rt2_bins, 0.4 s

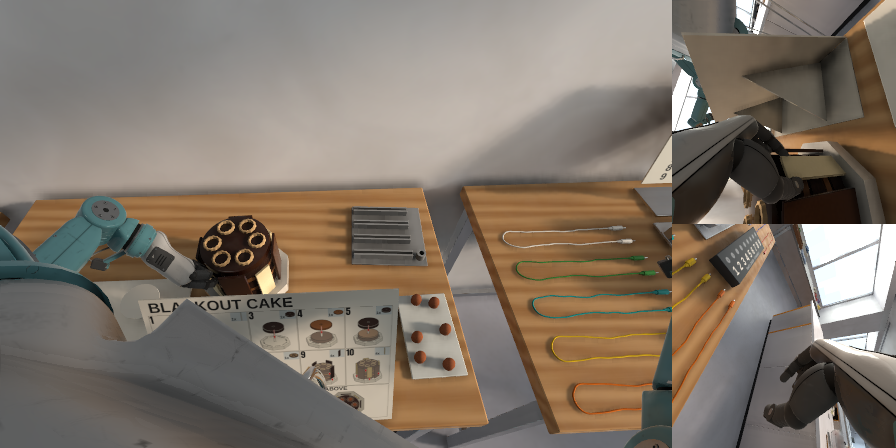R 438 -384 1085, -47 -8 -88, 12 -99 3, 24, tips 15 20 124, 15 74 125, 7 43 74. L 241 457 981, 49 -10 -87, 17 98 -1, 19, tips 16 -24 124, 15 -71 125, 7 -44 63. Base. Head 31 52. Camera 80 38 1608, 53 31 -79, 51 -86 0

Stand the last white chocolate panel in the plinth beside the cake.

0 128 128 128 128 128 128 191 128 128 128 128 128 128 128 128 128 128 129 122 126 130 128 244 128 128 128 128 128 128 128 128 128 128 128 128 128 128
